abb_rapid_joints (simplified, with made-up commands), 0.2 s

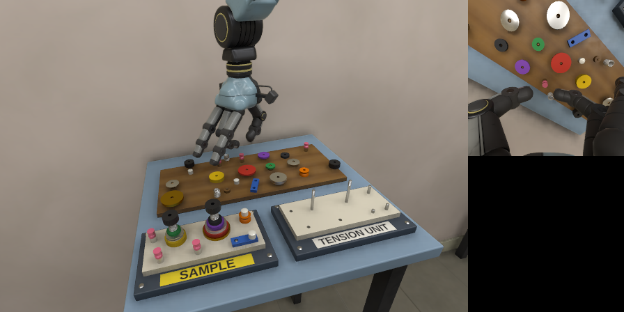R joints 28 41 12 94 -7 47 -105, 736 -224 71, 0 5 -100, -3 100 5, 35, tips 0 -35 159, 30 124 157, 0 23 160, -30 124 157. Torso joints 524. Base. Camera 307 201 382, 64 -59 -50, -71 -70 -8
MoveAbsJ [28.0,40.9,12.3,93.8,-7.3,47.3,-105.3], v10, fine, tool0;
g_MoveTo 35.1;
Set_thumb [0.0,-35.2,158.7];
Set_index [30.3,124.5,156.8];
Set_middle [0.0,23.3,160.3];
Set_ring [-30.3,124.5,156.7];
Set_torso [523.8];
Set_base [0.0,0.0,0.0];

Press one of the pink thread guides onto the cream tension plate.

MoveAbsJ [28.0,40.9,12.4,93.9,-7.4,46.9,-105.2], v20, fine, tool0;
g_MoveTo 26.4;
Set_thumb [0.0,-28.7,158.0];
Set_index [30.3,124.6,156.7];
Set_middle [0.0,21.0,160.3];
Set_ring [-30.3,124.6,156.7];
